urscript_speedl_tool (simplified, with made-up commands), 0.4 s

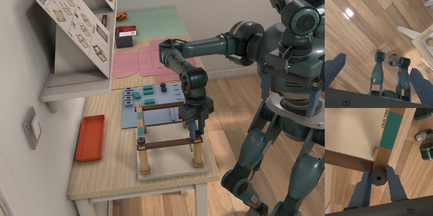R 61 679 873, 0 100 0, 83 0 55, 27. L 266 442 667, 0 100 0, -65 0 76, 110. Base. Camera 840, -4 55 84, 100 8 0

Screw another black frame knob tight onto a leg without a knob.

right: speedl(in_tool([0.000, 0.000, 0.000, 0.00, 0.00, 0.03]), a=5)
right: rq_move(158)
left: speedl(in_tool([0.000, 0.000, 0.000, 0.00, 0.00, 0.00]), a=5)
left: rq_move(0)
set_base([0.000, 0.000, 0.000])
